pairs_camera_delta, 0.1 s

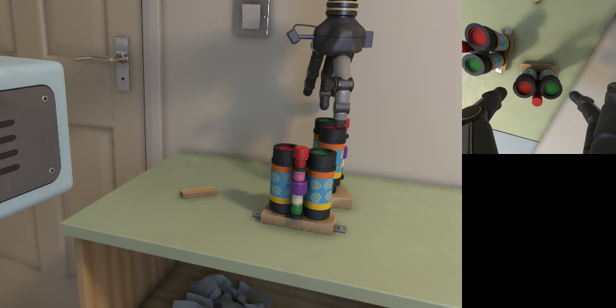R 206 -96 896, -3 95 30, 1 -30 95, 124, tips 0 -75 176, 30 124 157, 0 72 178, -30 125 157. Camera 1144, 3 -95 -30

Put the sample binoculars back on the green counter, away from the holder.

position x=-3 y=-30 z=-17 rotation rx=-0.1 ry=+0.0 rz=+0.1 grip=+1 thumb thumb_x=+0 thumb_y=+0 thumb_z=+0 index index_x=+0 index_y=+0 index_z=+0 middle middle_x=+0 middle_y=+0 middle_z=+0 ring ring_x=+0 ring_y=+0 ring_z=+0
